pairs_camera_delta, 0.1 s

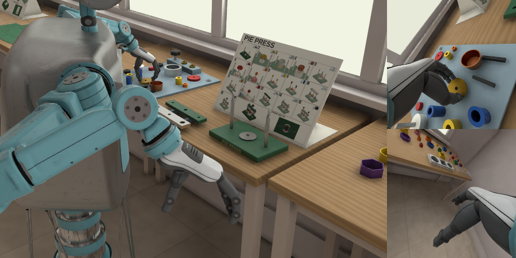R 10 141 816, -2 90 44, 99 8 -12, 96, tips 15 -12 123, 21 106 124, 4 106 125. L -197 -213 1957, -3 90 44, -98 5 -19, 39, tips 15 -19 124, 23 -73 125, 6 -73 125. Base. Camera 710, 1 -90 -44

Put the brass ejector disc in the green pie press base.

R: position x=+0 y=+0 z=+0 | L: position x=+7 y=-11 z=-13 rotation rx=+0.0 ry=+0.0 rz=-0.1 grip=-15 thumb thumb_x=+3 thumb_y=-31 thumb_z=-9 index index_x=-1 index_y=+16 index_z=-3 middle middle_x=+0 middle_y=+16 middle_z=-4 | base forward=+0 left=+0 turn_left=+0.0
